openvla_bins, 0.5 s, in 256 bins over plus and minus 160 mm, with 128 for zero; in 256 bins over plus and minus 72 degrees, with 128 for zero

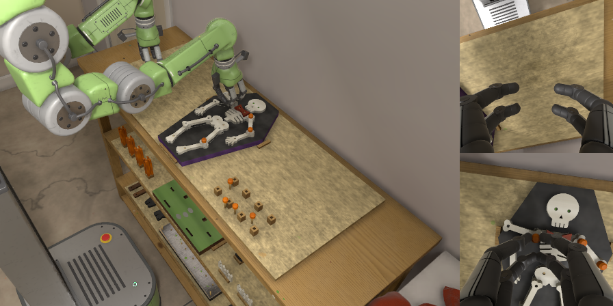R 2 -175 1300, 10 57 82, 72 53 -46, 9, tips 18 -13 146, 18 12 146, -18 5 145, -18 -5 145. L -261 -295 1373, -2 69 72, -34 -68 64, 50, tips 19 33 132, 18 -33 132, -18 -33 132, -18 33 132. Base. Camera 893, 2 -69 -72

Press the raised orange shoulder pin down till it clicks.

127 131 130 131 130 126 0 128 128 128 128 128 128 128 128 128 128 128 128 128 128 128 128 128 128 100 128 128 128 128 128 128 128 128 128 128 128 128 128 128 128
